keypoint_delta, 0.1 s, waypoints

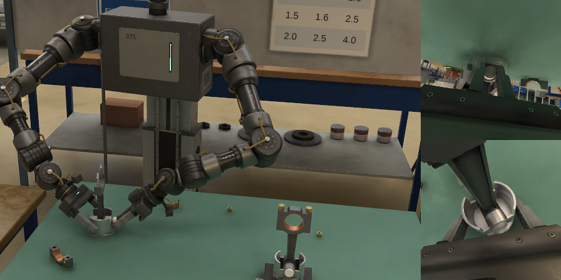R -301 936 1606, 78 57 -26, -31 0 -95, 80. L -245 936 1607, -75 66 -2, 3 0 -100, 21. Camera 969, 1 38 93, 100 -4 0

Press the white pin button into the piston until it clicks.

R505500500496500487503501513 L492499499499500513501500491
